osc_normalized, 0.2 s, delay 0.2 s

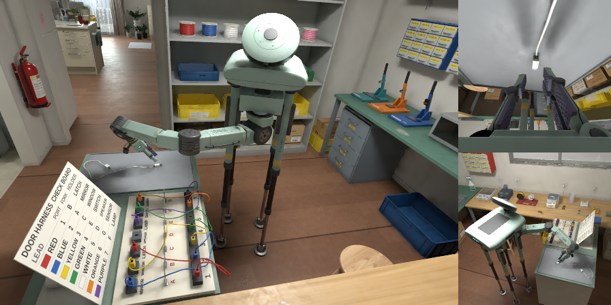R 293 -521 77, -31 44 -84, -82 -57 0, 31. Base. Camera 1381 -20 861, -84 -8 -54, -14 99 7

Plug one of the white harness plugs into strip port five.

[-0.006, -0.004, -0.098, -0.002, 0.000, -0.065, 0.48, 0.000, 0.000, 0.000]
